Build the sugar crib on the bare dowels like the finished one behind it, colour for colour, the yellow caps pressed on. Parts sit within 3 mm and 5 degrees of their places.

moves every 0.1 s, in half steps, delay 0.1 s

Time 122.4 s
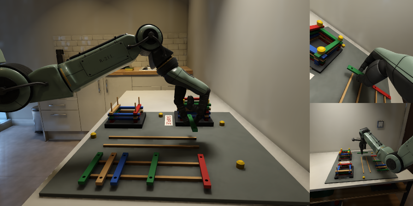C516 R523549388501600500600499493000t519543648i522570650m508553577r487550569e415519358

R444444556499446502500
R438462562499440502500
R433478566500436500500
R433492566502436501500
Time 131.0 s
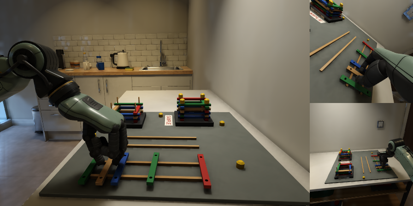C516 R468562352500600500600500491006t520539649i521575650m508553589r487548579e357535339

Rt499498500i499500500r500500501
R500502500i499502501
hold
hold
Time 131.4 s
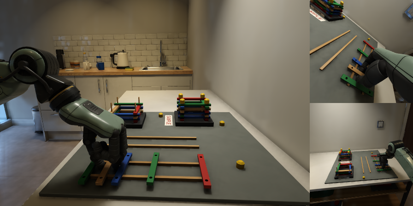C516 R468564352500600500600500491006t520538648i521574650m508553590r487548580e356535339

Rt500501500i500498500
Rt500505500i501494500
Ri501494500
Rt500504500i501493499
Rt500502499m500500499
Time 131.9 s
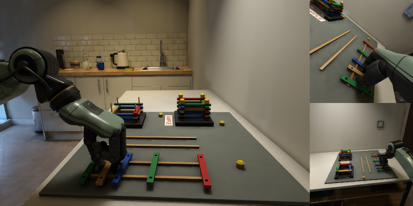C516 R468564352501600500600499491002t519541649i521572651m508553590r487548580e356535339

Rt501507498i501491497m500500497r500500498
Rt501512496i502488495m500499496r500500496
Rt501513496i502487495m500500496
Rt501514496m500500496r500500496
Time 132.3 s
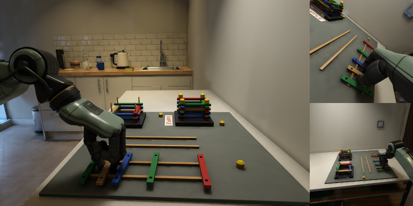C516 R468564352501600500600499491001t519541649i522569650m508553587r487548578e356535339

Rt502513496m500500496r500500497
R500496500m500500496r500500497
R499484502m500500496r500501497
R500468507500498500500
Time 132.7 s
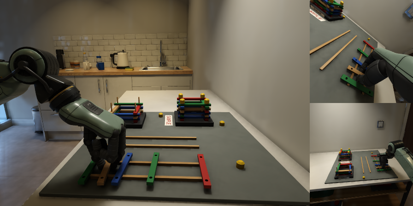C516 R468564352500600500600500491000t519542648i522569650m508553582r487548573e356535339

R501448527500490500500m500500496r500501497
R500434553499478502500
R499438575499458502500m500501497r500501497
R499448587502442501500
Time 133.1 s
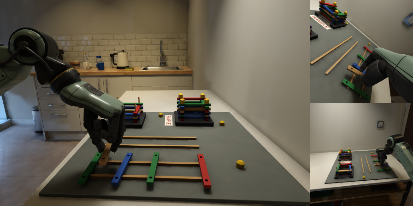C516 R467553358501600500600499499000t519542648i522569650m508553578r487550570e361535339

R499454587502436501500
R498458581500434500500i502488496r500501499
R499462579500432500500
R500466578502430501500
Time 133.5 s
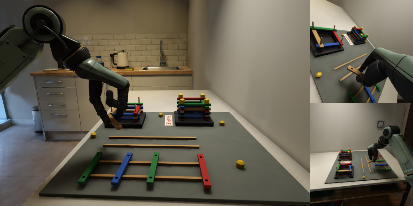C516 R467544374501600499592500538001t519542648i522569650m508554576r487551568e373534342

R499472579502430501500
R498478584502432501500
R498486591502434501500
R497492595502436501500
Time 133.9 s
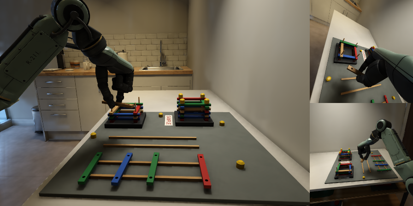C516 R467537392502600499561500579001t519542648i522569650m508554576r487551567e388531347

R498496591502446501500
R500500580502460501500
R499504565502476501500
R498506549503490499500
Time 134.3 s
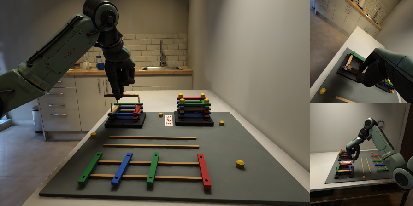C516 R466536414501600499518501598001t519542648i522569650m508554576r487551567e400527356

R498510528503496499500
R499512512
R501508503
hold
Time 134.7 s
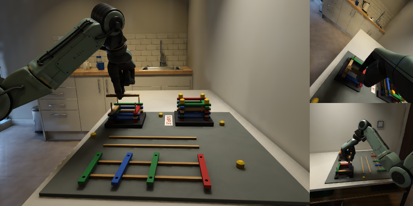C516 R466538421501600500513500599001t519542648i522569650m508554576r487551567e401526358

R500500500
hold
R500502500
R499512502
R499522502
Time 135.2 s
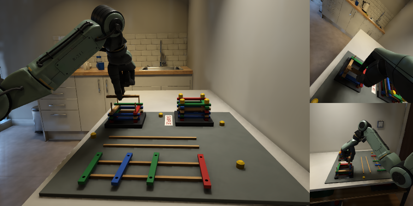C516 R466539421501600500513500599001t519542648i522569650m508554576r487551567e401526358

R499524502t503513496
R500518500
R500514500
R500512500
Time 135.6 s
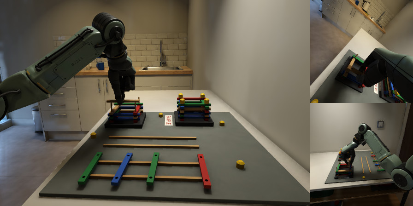C516 R466543421501600500513500599001t520542648i522569650m508554576r487551567e399527357

hold
hold
R500500500
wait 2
R500506500
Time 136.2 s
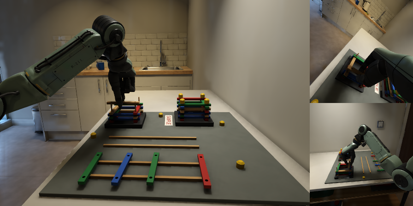C516 R466544421501600500513500599001t520542648i522569650m508554576r487551567e398527357

R500514500
R500524500
R500530500
R500526500
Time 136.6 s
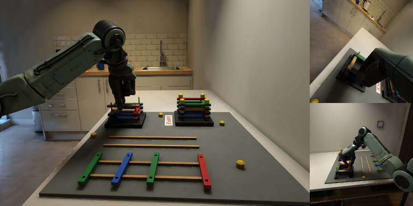C516 R466548421501600500513500599001t520542648i522569650m508554576r487551567e397528356

R500516500
R500508500
R500502500
hold
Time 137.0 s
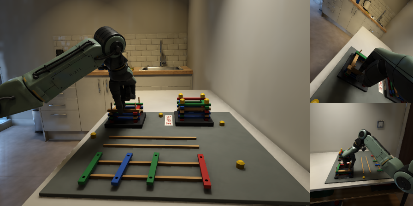C516 R466552421501600500513500599001t520542648i522569650m508554576r487551567e395528356

hold
Rt502510497i501491497
Rt501503499i501497499
Rt500499500i500501500
hold
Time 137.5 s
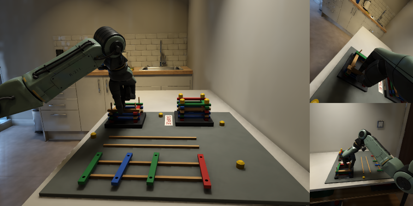C516 R466552421501600500513500599002t520541648i522570650m508554576r487551567e395528356

Rt500499500
Ri500501500
Rt500497500i499503500
Rt500495500i499506500m500499503r500499503
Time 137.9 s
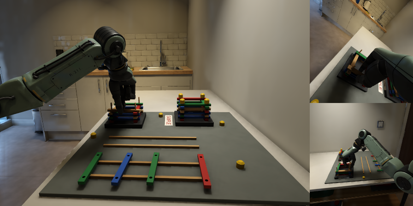C516 R466552421501600500513500599004t520539648i521572650m508554576r487551567e395528356

Rm500497505r500497507
Rt500498500m500499509r500497508
Rm500501506r500499507
R500498500m500500504r500500505
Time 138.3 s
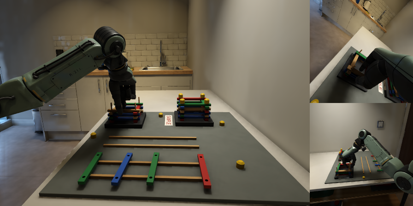C516 R466552421501600500513500599010t519535648i521577650m508552583r487548575e395528356

R500496500m499499504
R500486500m499499504r500500502
R501472498
R505450489m500501502
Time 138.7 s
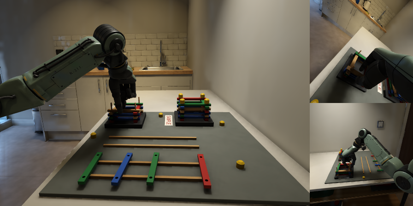C516 R466549421502600500513500599010t519535648i521578650m508551588r487548579e396528356

R510438475500504500500
R519450452500520500500
R528470432499536502500
R532490418499550502500
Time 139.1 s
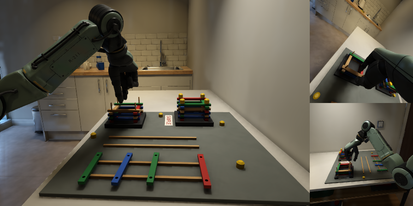C516 R469539416502600500520499598010t519535648i521578650m508552590r487548579e399527355

R537502411500558500500
R535512415500562500500
R533516421500566500500
R532518425500566500500
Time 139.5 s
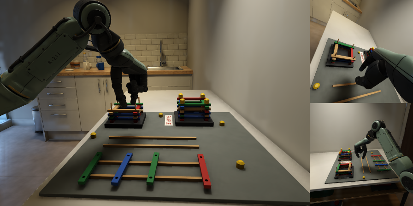C516 R477539395501600500564499577011t519535648i521578650m508552590r487548579e394530349

R532520425497566501500
R532524425497564501500
R532524422498564499500
R534524419498566499500
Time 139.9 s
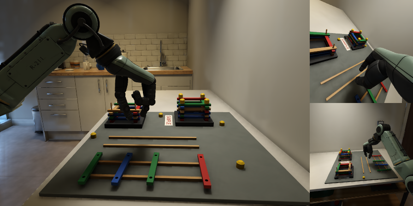C516 R484543378500600500593500537011t519535648i521578650m508552590r487548579e388532346

R535526415498564499500
R536528413498554499500
R534528419498544499500
R528530434498528499500
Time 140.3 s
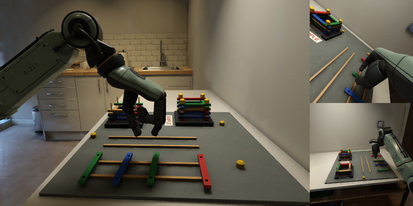C516 R492549359500600501600500494011t519535648i521578650m508552590r487548579e386532344

R520530453
R510526475497502501500
R503520492
R500512500
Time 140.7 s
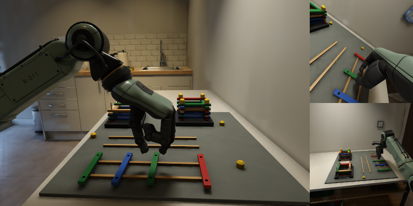C516 R495554351499600501599501485011t519535648i521578650m508552590r487548579e387532342

hold
hold
hold
R500516500t500503500i500497500
R500530500t500503499i500495499m500500499
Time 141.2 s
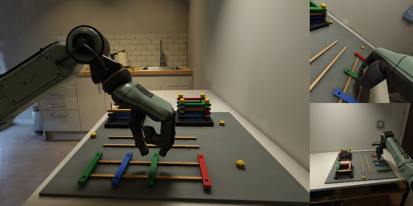C516 R495555350500600500599500485011t519535648i521578650m508552590r487548579e386532342

R500534500t500501500i500498500m500501500
R500530500i500498500
R500522500t500504499i501495499m500500499r500500499
R500514500t500501500i500501500m500499500r500500501
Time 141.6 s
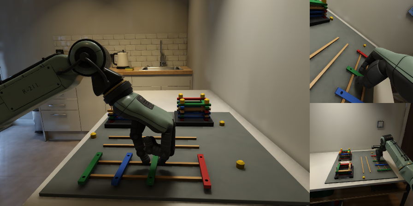C516 R495562350499600500599501485007t520537648i521574650m508553589r487548579e384533342

R500506500i500502500m500500501
Rm500500501r500500501
R500500500
hold
Rt500501500i500499500
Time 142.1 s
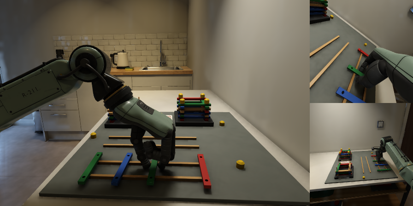C516 R495564350500600500599500485006t519538648i521574650m508552590r487548580e383533342

Rt500504500i500496500
hold
Rt500504500i500496500
Rt500501500i500499500
Rt501505498i501494498m500500498r500500498
Rt501510497i502490496m500499496r500500496
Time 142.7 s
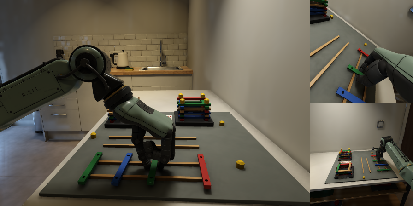C516 R495564350500600500599500485002t520541649i521571650m508552590r487548580e383533342

Rt501511496i502489496
Rt501512497m500500496r500500496
Rm500500496r500500497
R500498500m500500496r500500497
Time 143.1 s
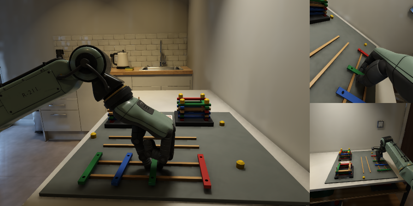C516 R495564350500600500599500485000t519542648i522570649m508552586r487548576e383533342

R500486500m500500496r500501497
R499470504
R495452525m500500496r500501497
R490440549
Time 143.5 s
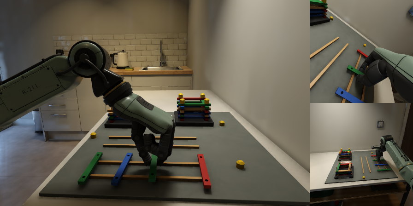C516 R495561351500600500599500485000t519542648i522570649m508552581r487549572e384533342

R486444570m500501497r500501497
R485452585500500500500
R484456591
R482458592m500501499r500501499
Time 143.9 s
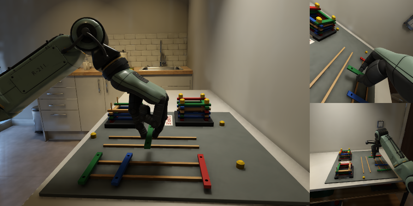C516 R492549365500600500599500485000t519542648i522570649m508553577r487550569e388531346

R484458594
R482462592499498502500
R481468594
R482474597
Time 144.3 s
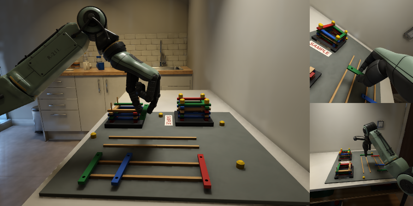C516 R489540386500600499599499485001t519542648i522570649m508554576r487551568e393529355

R482482600
R482490600
R482496597500498500500
R483498595
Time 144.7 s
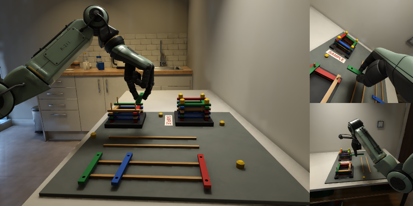C516 R485536405500600499599500486001t519542648i522570649m508554576r487551568e397526365

R483500585
R486500573
R490504556t502511497
R492508540
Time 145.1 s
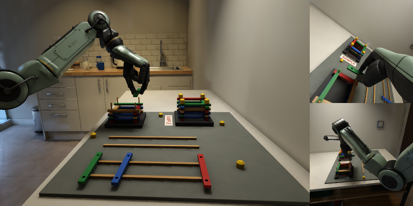C516 R481535427500600498599500486001t519542648i522570649m508554576r487551568e398522375

R496510524
R499510509
R499508502
hold
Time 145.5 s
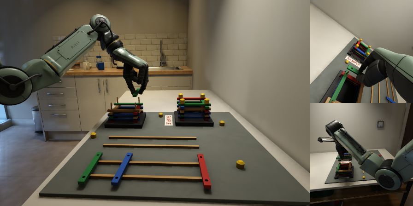C516 R480537434500600498599500486001t520542648i522570649m508554576r487551568e398521378

hold
hold
R501512496
R502526494500498500500
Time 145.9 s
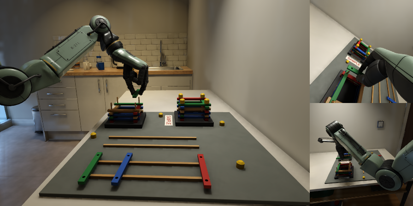C516 R480538434500600499599500486001t520542648i522570649m508554576r487551568e398521378

R501526496
R500516500500500500500
R500514500
R500512500
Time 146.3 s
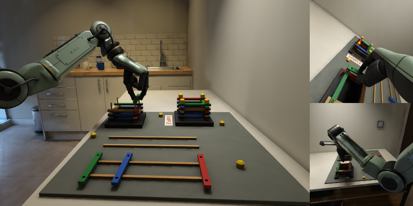C516 R480543433500600499599500487001t520542648i522570649m508554576r487551568e396522376

Rt503511496
hold
R500500500
hold
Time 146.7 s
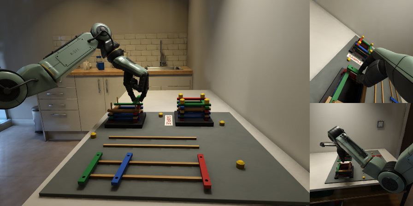C516 R480544433500600499599500487001t520542648i522570649m508554576r487551568e396522376

hold
R500504500
R498510499
R498518499
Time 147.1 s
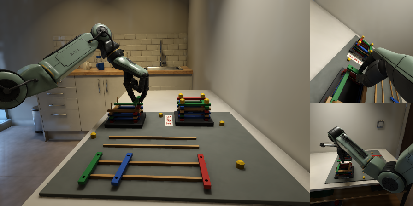C516 R480545433500600499599500487001t520542648i522570649m508554576r487551568e396522375

R500522500
R502518501
R500510500
R500504500
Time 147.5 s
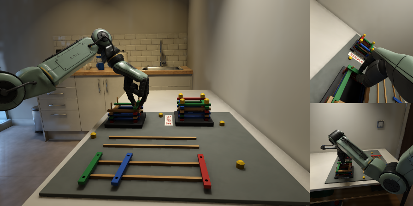C516 R480549433500600499599500487001t520542648i522570649m508554576r487551568e395523374

hold
hold
Rt501508498i501492498
Rt500503499i500497499
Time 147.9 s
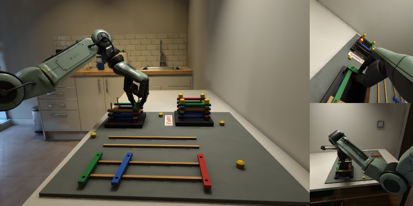C516 R480550433500600499599500487001t520542648i522570650m508554576r487551568e395523374

Rt500499500i500500499
Ri500501500
Rt500499500
Ri500501500
